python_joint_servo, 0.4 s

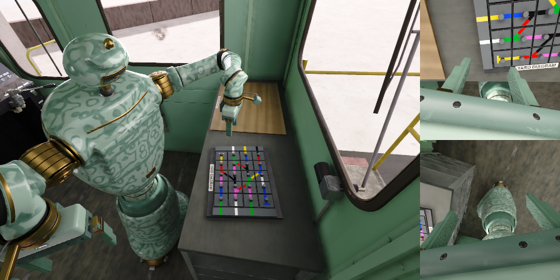R joints 152 74 -106 122 -115 141 -144, 363 -340 251, 0 1 -100, -64 -77 -1, 110. L joints 116 56 -87 120 145 -121 113, 436 238 154, 0 -1 -100, 13 -99 1, 60. Torso joints 238. Base. Camera 667 -315 662, -38 62 -69, 88 48 -5
right.servo_j([2.655, 1.288, -1.847, 2.123, -2.008, 2.462, -2.508])
right.gripper.move(0.110)
left.servo_j([2.027, 0.981, -1.527, 2.091, 2.536, -2.112, 1.981])
left.gripper.move(0.060)
torso.move(0.238)
base.move(0.000, 0.000, 0.000)

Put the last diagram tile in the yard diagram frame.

finish()
